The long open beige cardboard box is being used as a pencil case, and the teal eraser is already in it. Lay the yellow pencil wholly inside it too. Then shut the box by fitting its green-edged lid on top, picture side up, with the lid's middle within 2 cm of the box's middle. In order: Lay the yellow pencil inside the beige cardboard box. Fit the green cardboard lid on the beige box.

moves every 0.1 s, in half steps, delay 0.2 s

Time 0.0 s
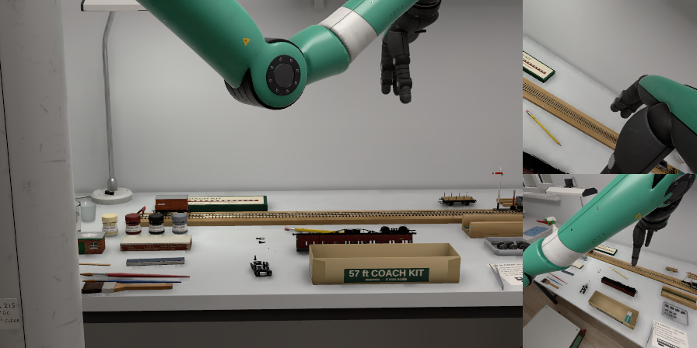C513 R567534592500600500498500600119t521486652i530630654m506630655

hold
Ri499500500m500498500
Ri497500500m500476498
Ri494500500m501446482
Ri493500499m502432454
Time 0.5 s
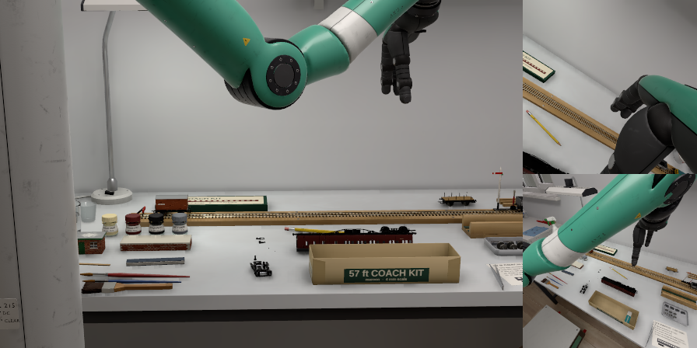C513 R567534592500600500498500600119t521486652i529630654m506629654

Rm502450448
Rm502477461
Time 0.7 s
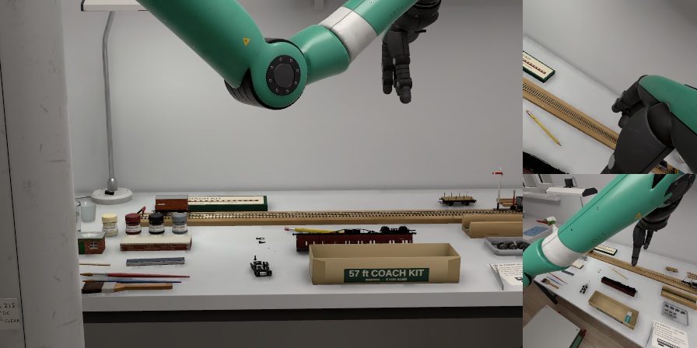C513 R567534592500600500498500600103t521486652i526629653m506591646

hold
Rm501498492
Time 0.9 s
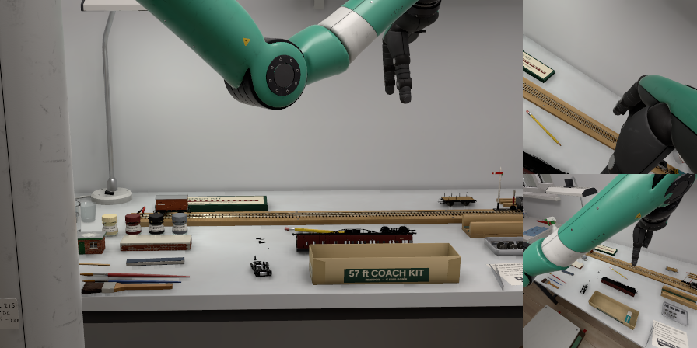C513 R567534592500600500498500600085t521486652i522626654m508557607

Ri499499500m500500494
R496508504500502502500t500506501i499494500
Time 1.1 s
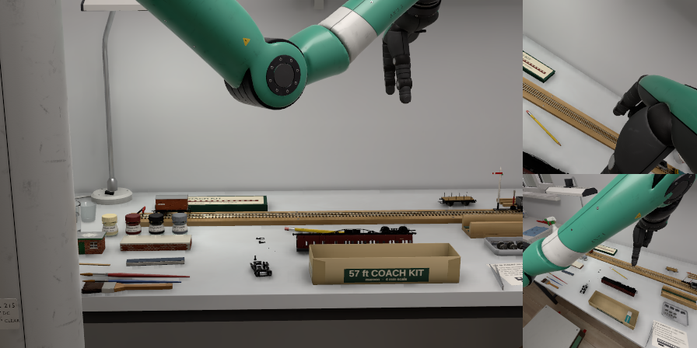C513 R567534592500600500498500600083t521486652i522625654m508554598

R491524509502504504500t500511501i499489500
R485548519505506508500t500513501i500491499
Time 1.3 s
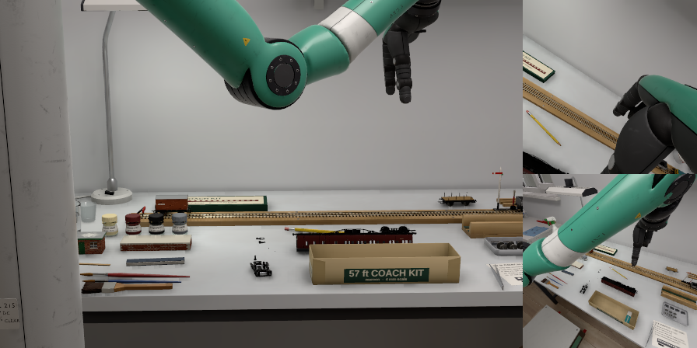C513 R567535592500600500498500600082t521486652i522623655m509554594

R476570526507508513500t500513500
R469588534509512515500t500512500i500495499
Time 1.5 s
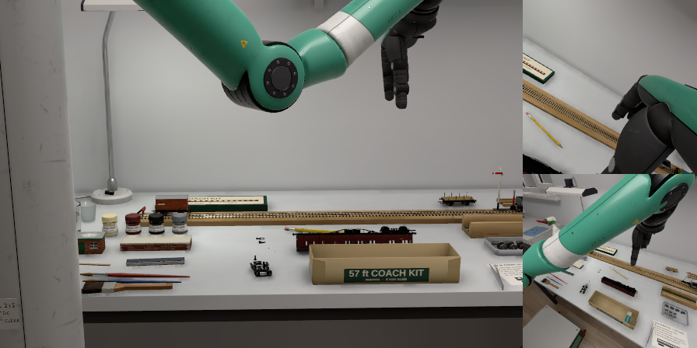C513 R565538594497600501500499600070t522494653i521615656m508555593

R467600540509514517500t500512499i500490496
R465604542511514519500t500511495i501487491
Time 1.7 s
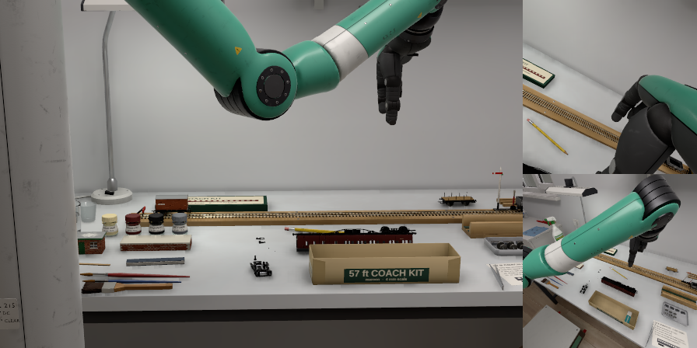C513 R563544596493600503503497600063t522500653i521612655m508555593

R465606542511516519500t501512488i502487485
R465608538509514517500t502511483i503489484
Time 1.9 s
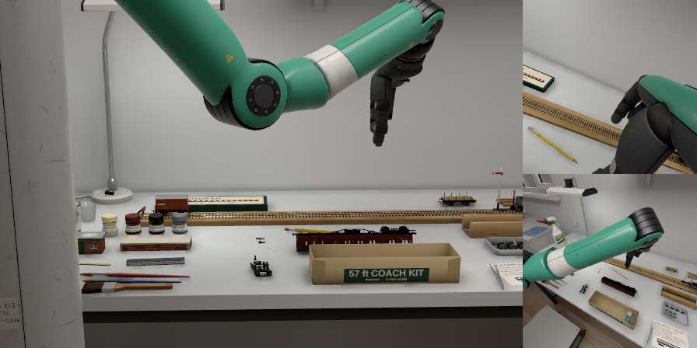C513 R558558602485599508510494599049t522509653i521604653m508555593

R467610536509512515500t502506488i503490490
R472604532509512513500t501508491i502490495
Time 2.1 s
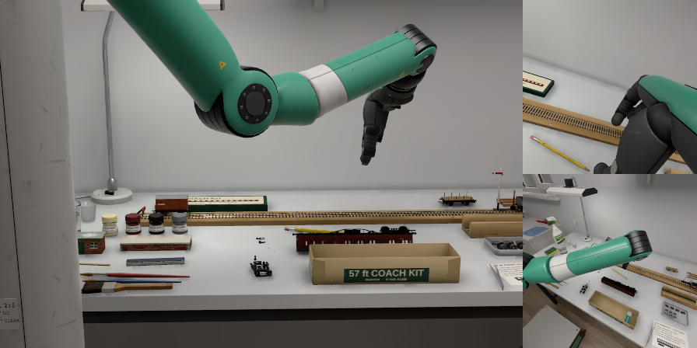C513 R554570607478597512516492598037t522518646i523595643m508555593

R478594524507510509500t500511496i501491499
R485576517506506504500t500511497i500495500
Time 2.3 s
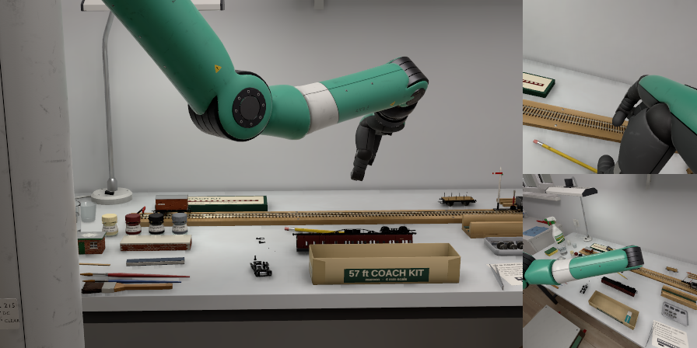C513 R550583611473595516521490597029t524522637i525589636m508555593

R489552511i500495500
R496526506502502500500t501504499i501495500
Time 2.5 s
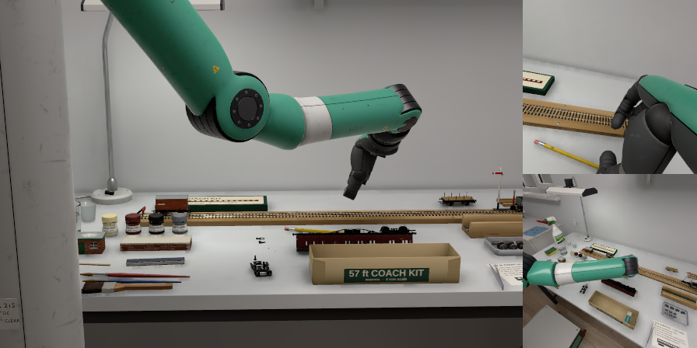C513 R547592613470594518524489596019t524529634i526583635m508555593

R500508502t500502500i500499500
Rt501500499i501496498m500500499
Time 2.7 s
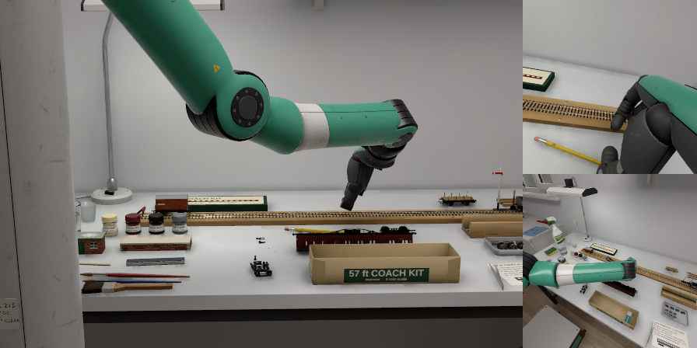C513 R546597614470593519525488596014t524533633i526581635m508554593

R500500500t500499500i500498500m500500501
Rt500503500i500498500m500500501
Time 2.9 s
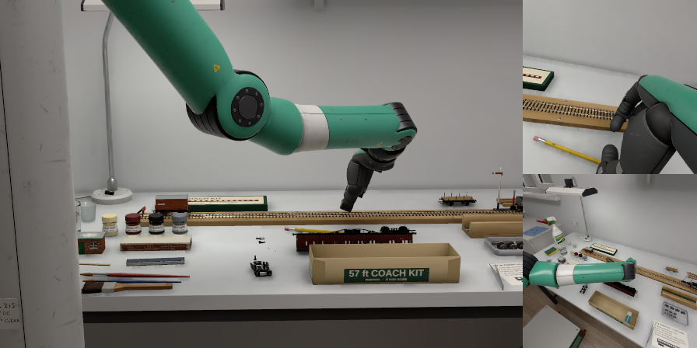C513 R547598614470593520525488596012t524535633i526580635m508554593

Rm500500501
R500506500496500500500t500504500
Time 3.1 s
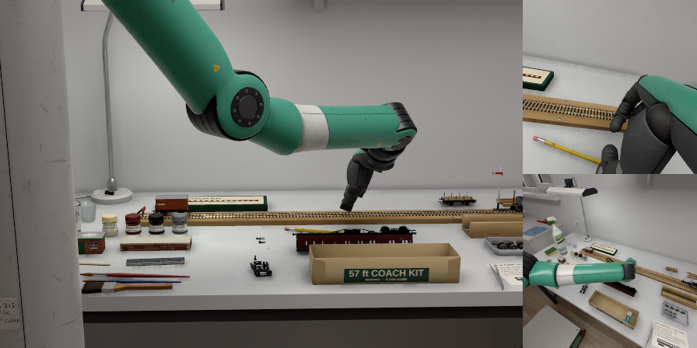C513 R547598614470593520525488596011t525534633i526577635m508554593

R500516500488500497500t500502499i500497499m500500499
R502534500484500493500t500505497i501493497m500499496
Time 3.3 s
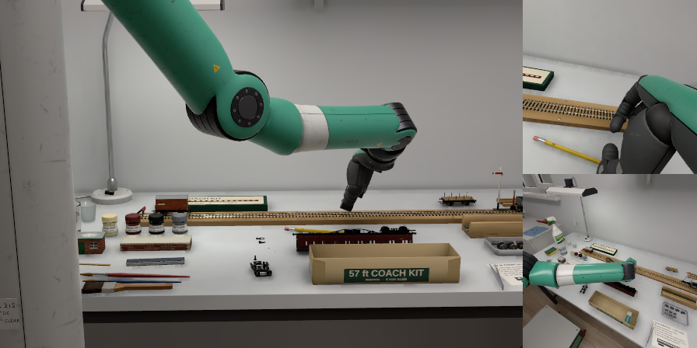C513 R547598614470593520525488596009t524537633i526577635m508554593

R504554500481502491500t500499500i500499500m500500499
R502560500484502493500t500500501i500503501m500500501
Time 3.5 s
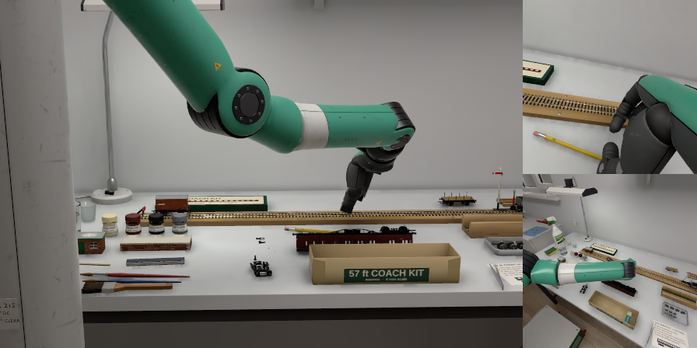C513 R547600614471595515525493597006t524538633i526576635m508554593

R502548502492500497500
R502536500
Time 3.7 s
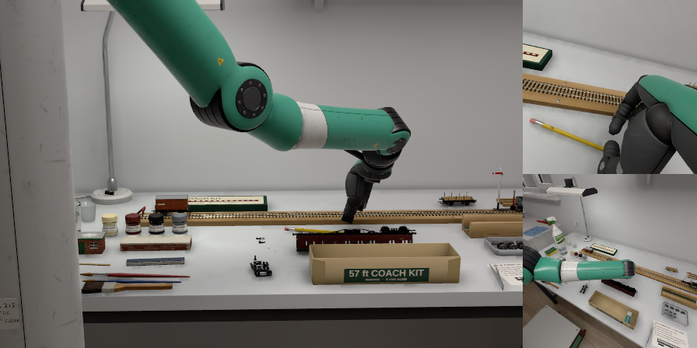C513 R547608614474596508526499597004t524539632i527574634m508554591

R502524500
R500516498
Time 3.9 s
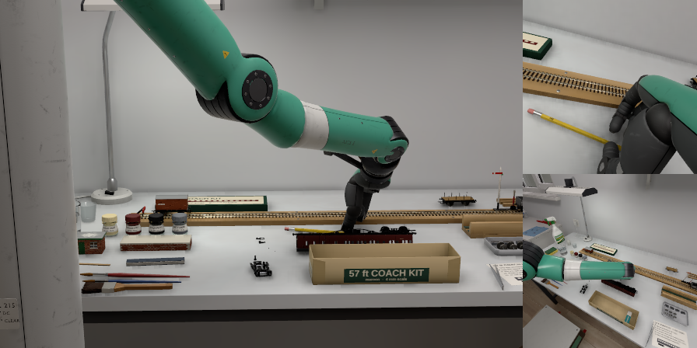C513 R547612614474597506525501597006t524539633i527577635m508554593

R500506500
hold
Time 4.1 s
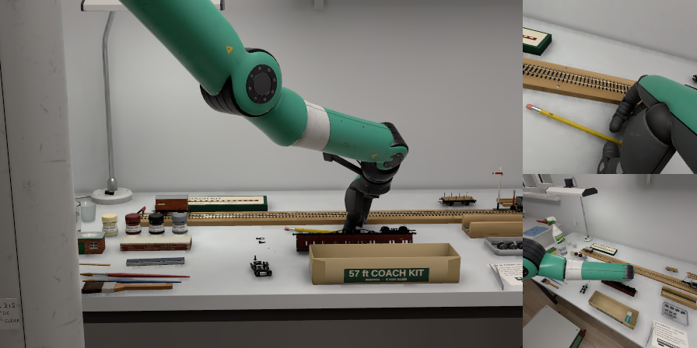C513 R547615614475597506525501597007t524539633i527578635m508554593

hold
Rt500505500i500495500
hold
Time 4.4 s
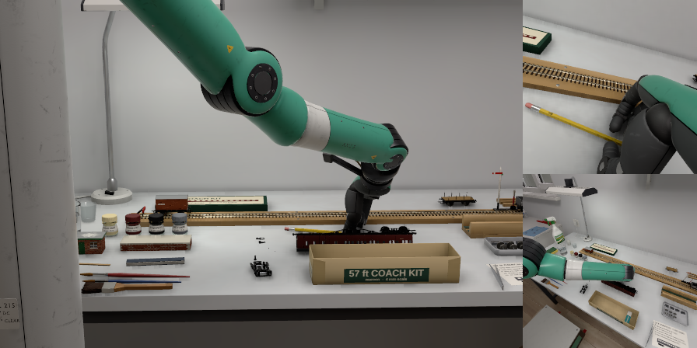C513 R547615614475597506526501597006t525539633i527578635m508554593

hold
Rt499503500i500495500
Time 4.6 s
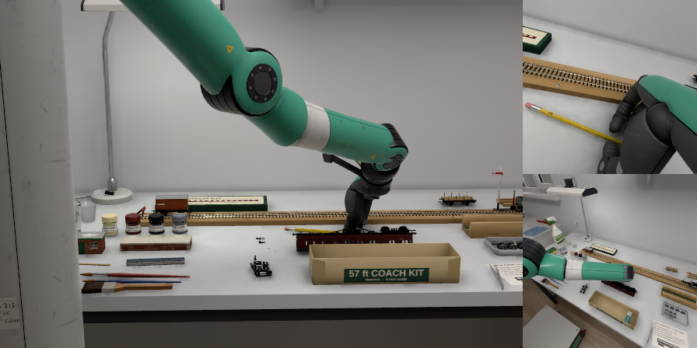C513 R547615614475597506526501597003t525541633i527576635m508554593

Rt499502501
Ri501495501
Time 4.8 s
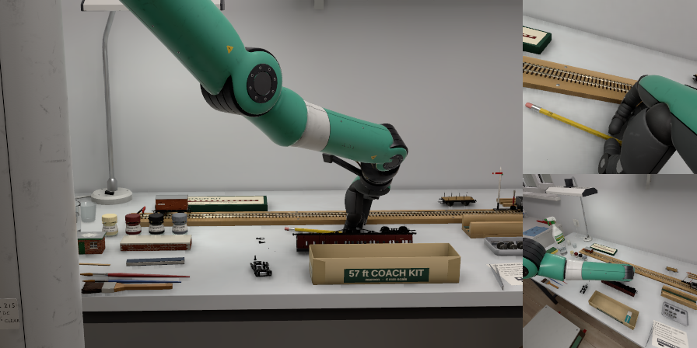C513 R547615614475597506526501597000t525544633i527573635m508554593

Rt500503500i501495500
Rt500503500
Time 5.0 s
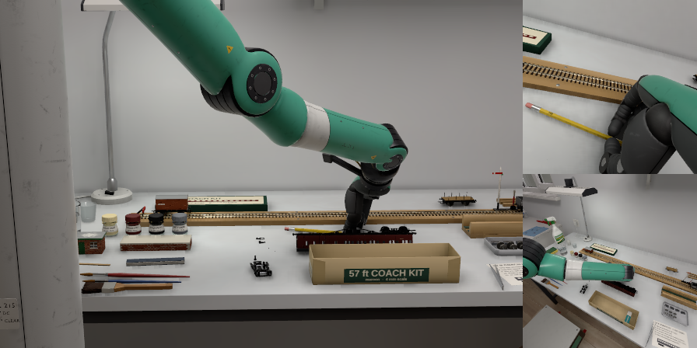C513 R547615614475597506526501597000t524545633i527570635m508554593

Rt500500501i500499499
Rt500500499i500498499m500500499
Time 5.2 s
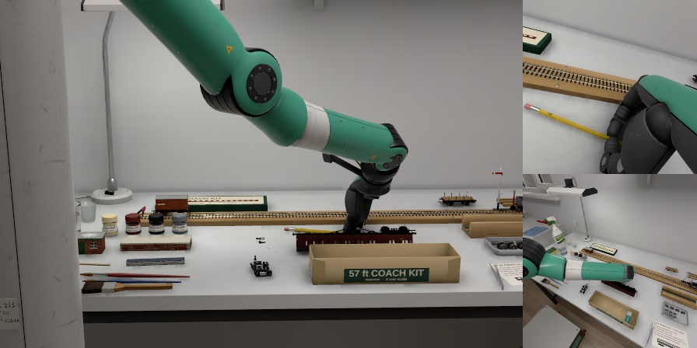C513 R547615614475597506526501597000t524546633i528567636m508554593

Rt500502499i500497498m500500496
hold
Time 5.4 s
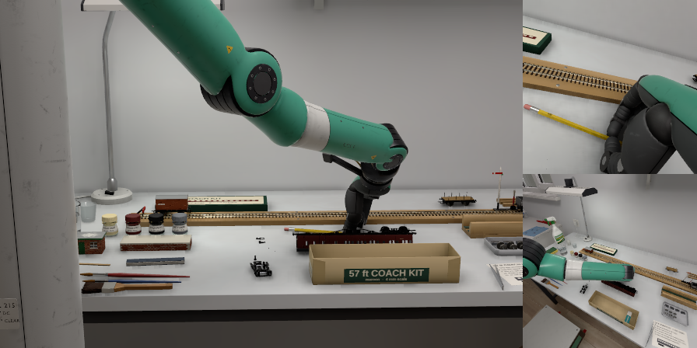C513 R547615614475597506526501597000t524547633i528567636m508554593

R500496500m500500496
R500488500m500500496
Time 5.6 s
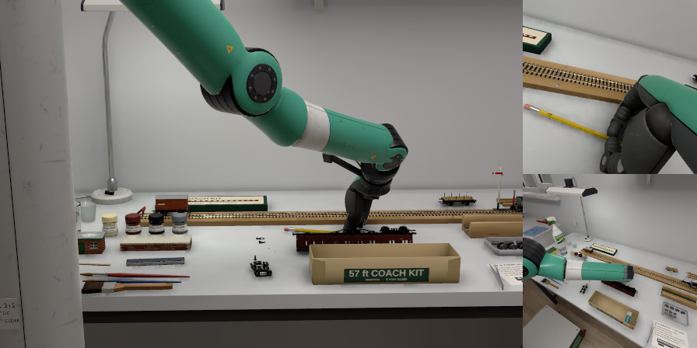C513 R547615614475597506526501597000t524546632i528567635m508554592

R500478500t500501499i500498499m500500496
R500468500m500500496
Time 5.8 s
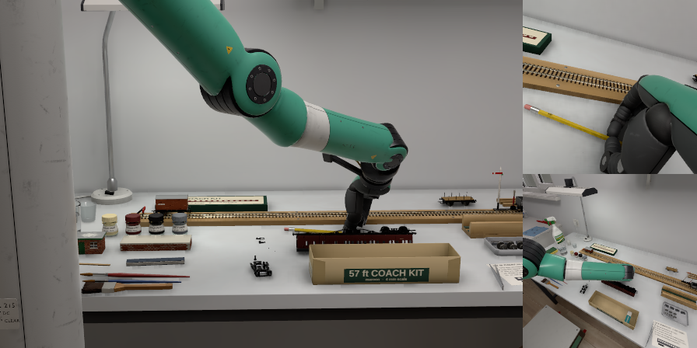C513 R547615614475597506526501597000t524546633i528567635m509554588

R500452500m500500498
R500434500
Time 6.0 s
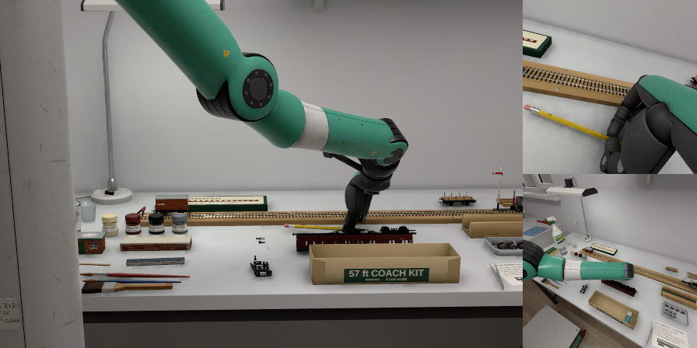C513 R547612614475597506526501597000t524546633i528567635m509554586

R500432500m500500501
R500448500
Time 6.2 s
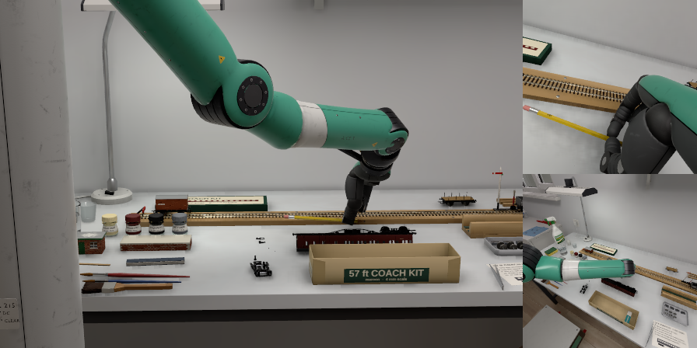C513 R547606614475597506526500597000t524546633i528567635m509554584

R500468502
hold
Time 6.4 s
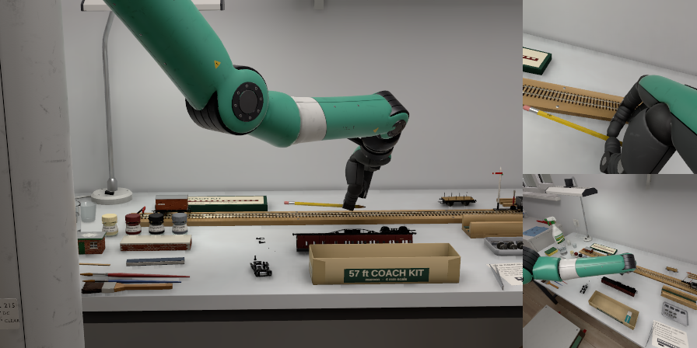C513 R547598614475597506526500597000t524546632i528567635m509554585

R500498500
hold
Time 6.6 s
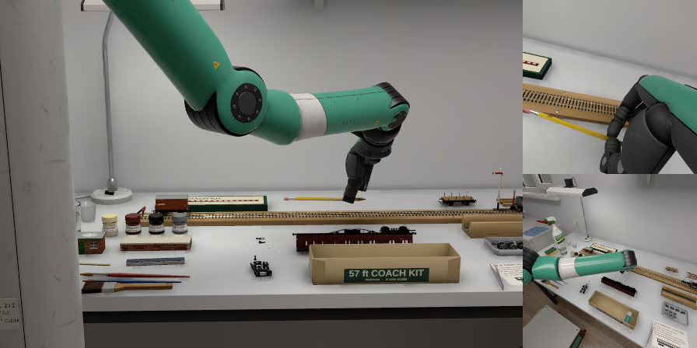C513 R547596614475597506526500597000t524546632i528567635m509554585

hold
R503492486502498494500
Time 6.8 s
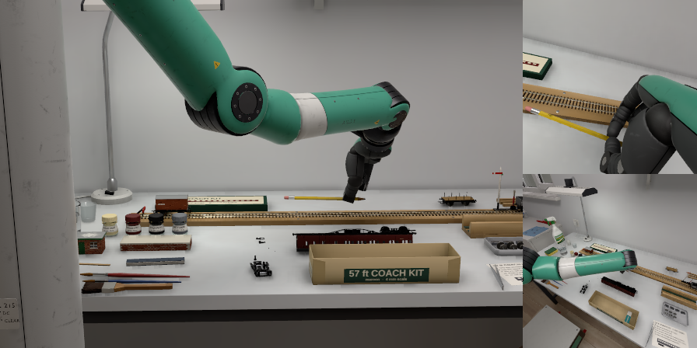C513 R547596614475597506526501597000t524546632i528567635m509554585

R508482471505498490500
R514472449505496484500
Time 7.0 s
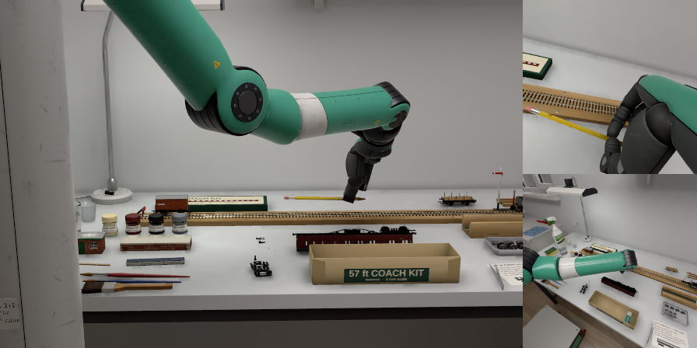C513 R547595614476597506525500597000t524546632i528567635m509554585

R517466431506494478500
R523466411506490478500
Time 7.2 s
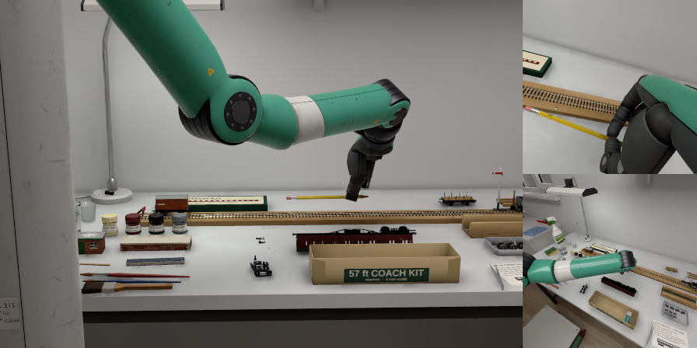C513 R549593609480598508524497597000t524546632i528567635m509554585

R527470400503488480500t500502499m500500499
R532478394501488486500t501503499m500500498
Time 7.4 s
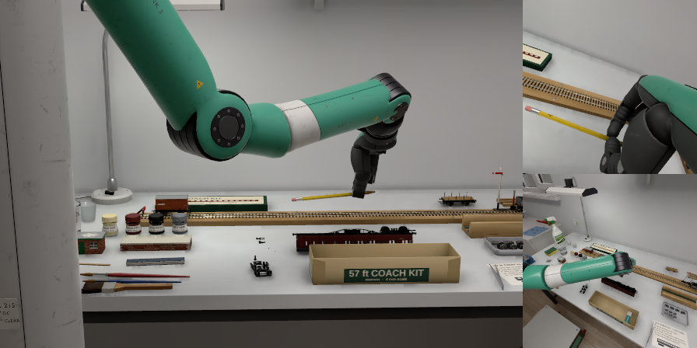C513 R551589601489599510521492597000t524546632i528567635m509554585

R532488394498486494500i501497499m500501497
R536500394494484500500
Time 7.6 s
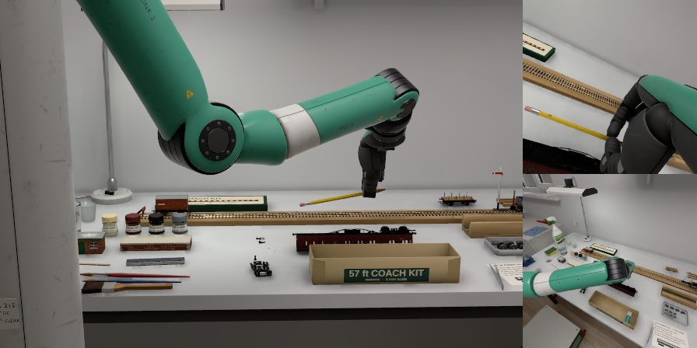C513 R555586589496599512516489598000t524546632i528567635m509554585

R536510396490484505500m500501498
R533516406489486511500i500497499
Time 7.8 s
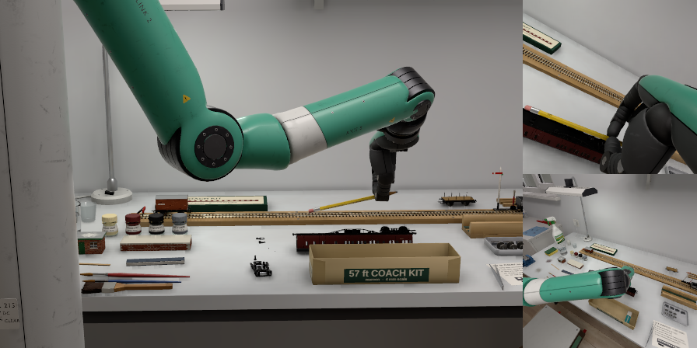C513 R559585577497599511510489599000t524546633i528567635m509555583

R530518422489488513500
R522516445489492511500
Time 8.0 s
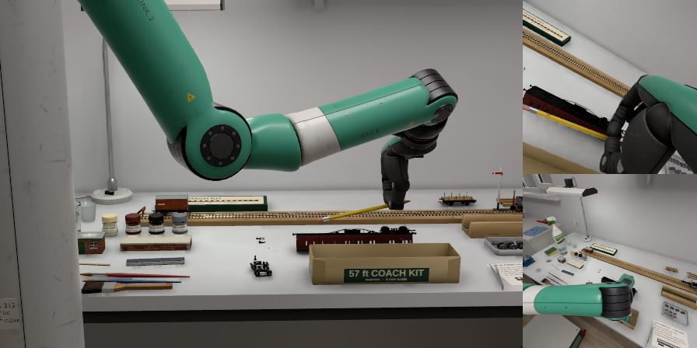C513 R563587566495600507505493600000t524546633i528566635m509556582

R512512467491494507500
R505506484
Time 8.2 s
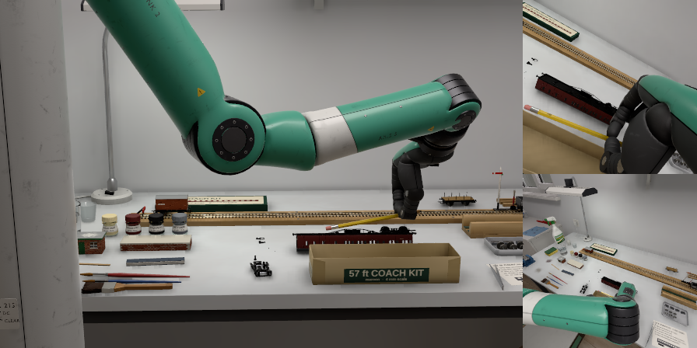C513 R566589558490599503501497600000t524546633i528566636m509556581

R502502494t500502499i500499499
Rm500499502
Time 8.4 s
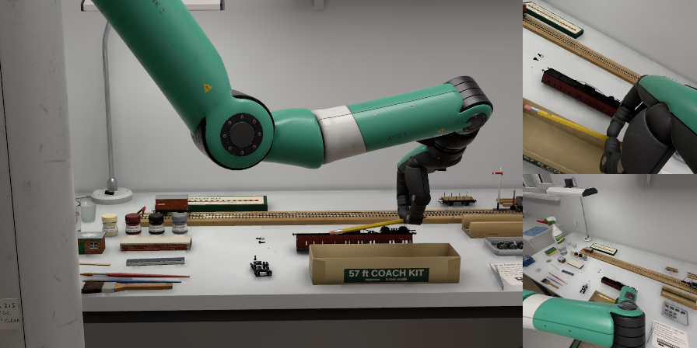C513 R567590555488599501499499600000t524546633i528566636m509556581

hold
R498500502m500499503
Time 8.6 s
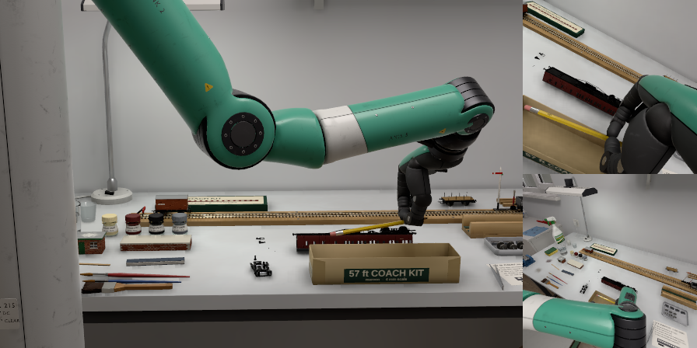C513 R567590555487599500499499600000t524546633i528566636m509556581

R486506501
R476514498498498496500
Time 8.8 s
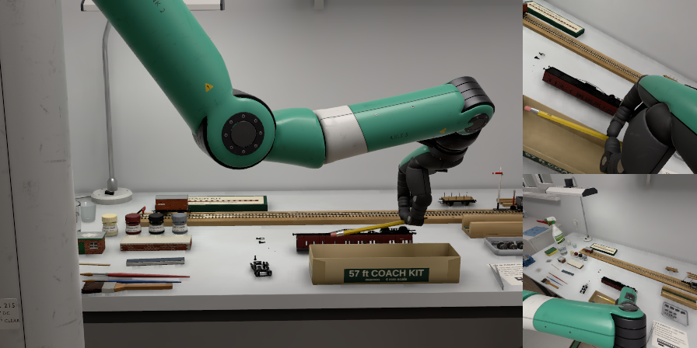C513 R567590555487599500499500600000t524546633i528567635m509555583

R478528498499498486500
R488540499500498478500
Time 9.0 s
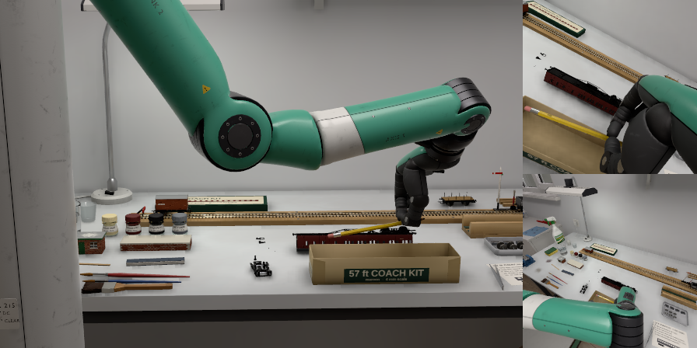C513 R565591555488599500499500600000t524546633i528567635m509554584

R494538500499498480500
R498530500499500484500
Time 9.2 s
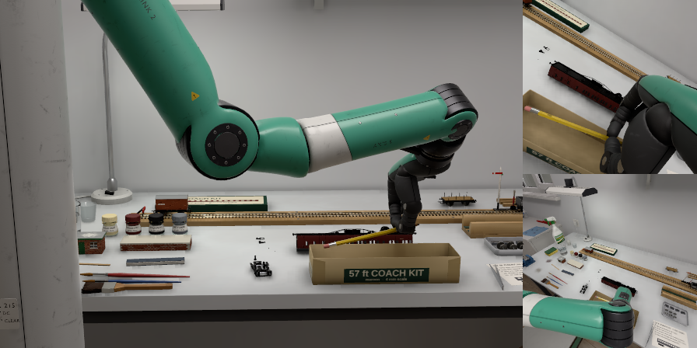C513 R563595555495600500498500600000t524546633i528567635m509554584

R498524500501500490500
R498516500t500501500
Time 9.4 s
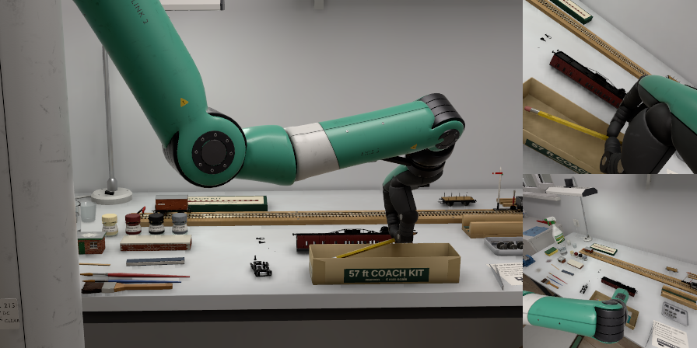C513 R563599554502600499498501600000t524546633i528567635m509554585

R500508500i500499500
Rt500499500i500501500
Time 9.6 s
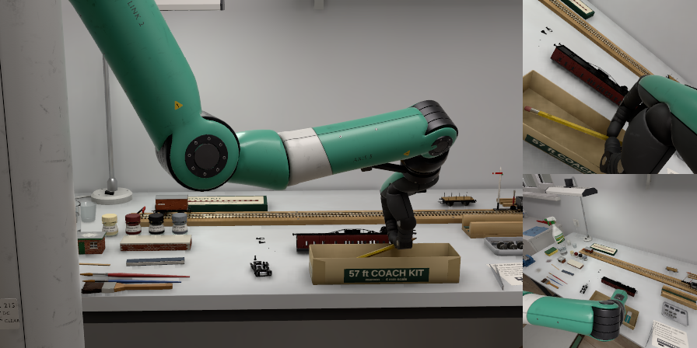C513 R563601555505600500498500600000t524546633i528567635m509554585

Rt500498500i500502500
Rt500497500i500503500
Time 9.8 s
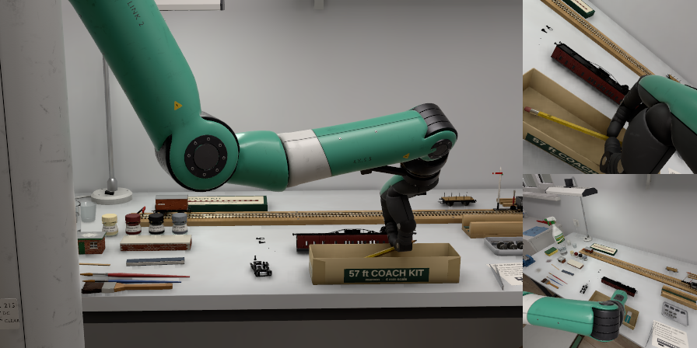C513 R563602555505600500498500600000t524546633i528567636m509554585

Rt500495500i499507500m500500502
Rt500493500i499509500m500500505
